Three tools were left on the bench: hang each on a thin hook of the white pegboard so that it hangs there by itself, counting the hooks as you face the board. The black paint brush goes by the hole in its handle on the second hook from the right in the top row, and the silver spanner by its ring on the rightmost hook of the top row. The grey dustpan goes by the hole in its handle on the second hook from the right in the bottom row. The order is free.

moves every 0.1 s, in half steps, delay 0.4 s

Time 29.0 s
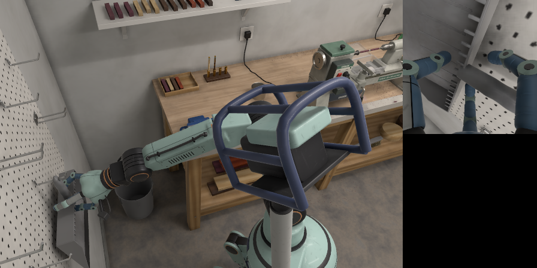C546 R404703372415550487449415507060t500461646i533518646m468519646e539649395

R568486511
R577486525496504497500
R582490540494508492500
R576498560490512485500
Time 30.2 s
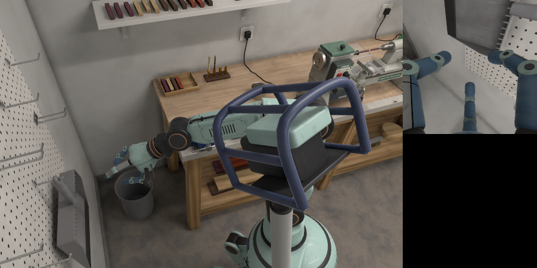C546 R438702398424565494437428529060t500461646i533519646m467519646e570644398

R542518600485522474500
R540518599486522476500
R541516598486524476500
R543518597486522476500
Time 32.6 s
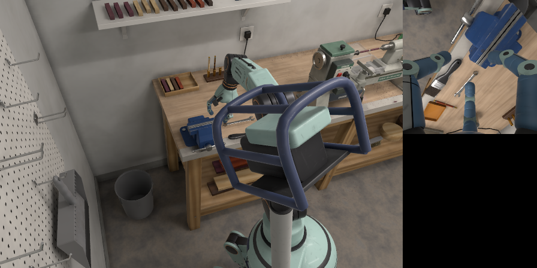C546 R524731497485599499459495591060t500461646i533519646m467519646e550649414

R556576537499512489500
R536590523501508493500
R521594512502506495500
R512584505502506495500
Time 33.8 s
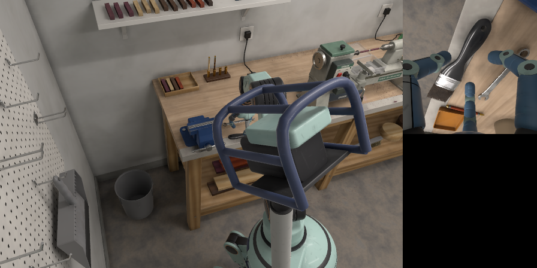C546 R550770514500600499475500597060t500461646i533519646m467519646e551661441

R502504499
R504508500
R505510502
R504512500
R504512500
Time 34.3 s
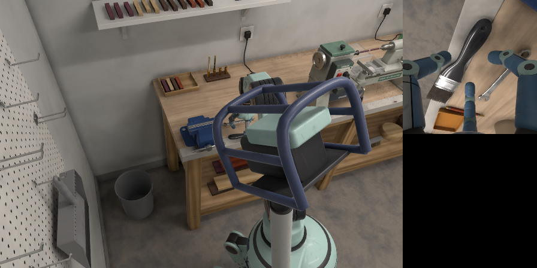C546 R550770514500600500475500597060t500461646i533519646m467519646e551661441

R504510500
R503510501
R501510502
R500512500
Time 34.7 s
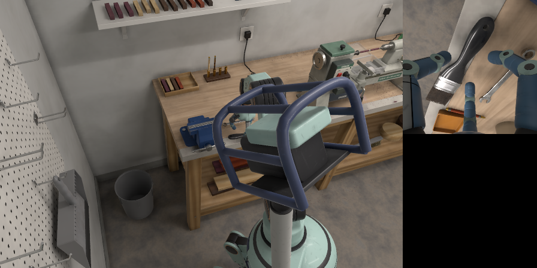C546 R551772514500600500475500597060t500461646i533519646m467519646e551661443

R500512500
R500512500
R500510500
R500510500
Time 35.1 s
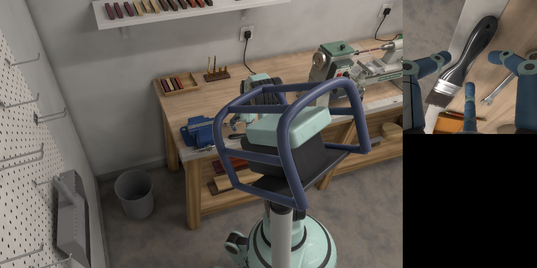C546 R552774514500600500475500597060t500461646i533519646m467519646e551662444

R500510500
R500508500
R500508500
R500510500
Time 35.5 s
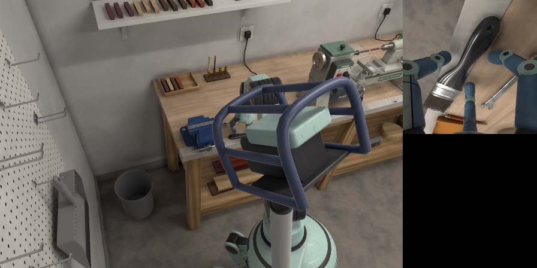C546 R552777514500600500475500597060t500461646i533519646m467519646e551663445

R500510500
R500500500
Ri500501501
R500500500
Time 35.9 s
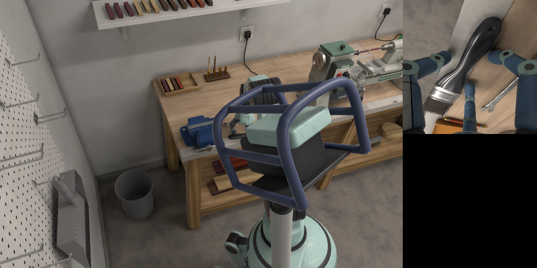C546 R552779514500600500475500597060t500461646i533519646m467519646e551664446

hold
hold
hold
Rt500504501i495497500m504498500
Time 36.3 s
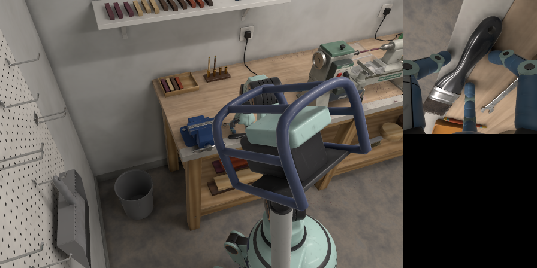C546 R551779515500600500475500597061t500461646i533519647m467519646e551664446

hold
Rt500504500m504498500
Rt500506500i495497500m504498500
Rt500506500i495497500m504498500
Rt500505500m504498500
Rt500505500i495497500m504497500
Rt500505500i495497500m504497500
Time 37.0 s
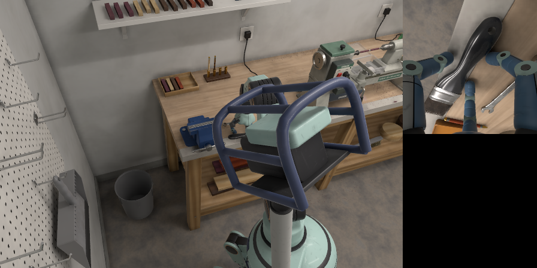C546 R551779514500600500475500597053t500465647i529517647m470517646e551664446

Rt500505500m504498500
Rt500501500i495497500m504498500
Ri495496499m504497500
Ri495496499m504497500
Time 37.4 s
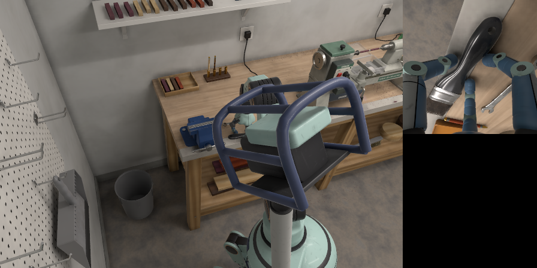C546 R551779514500600500475500597041t500472647i525514647m475515646e551664446

Ri495496499m504497500
Ri495496500m504497500
Rm504497500
Ri495496500m505497500
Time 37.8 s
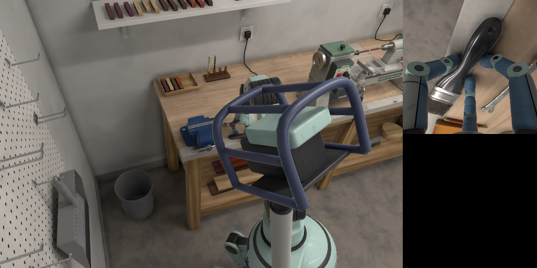C546 R551779514500600500475500597034t500473647i521513647m479513647e551664446

Rt500501499i494496499m505497500
Ri494496499m505497500
Ri494495499m505496499
Ri494496499m505496499
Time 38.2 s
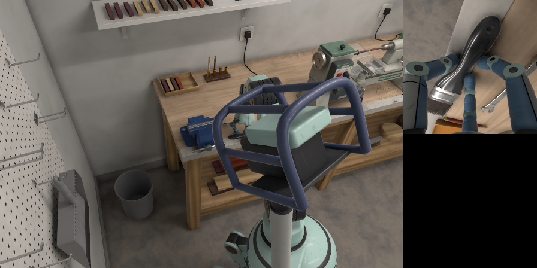C546 R551779515500600500475500597029t500473647i517511647m483510647e551664446

Ri494496499m505496499
Rt500502500i494495499m504497500
Ri494495499m500499500
Rt500502499
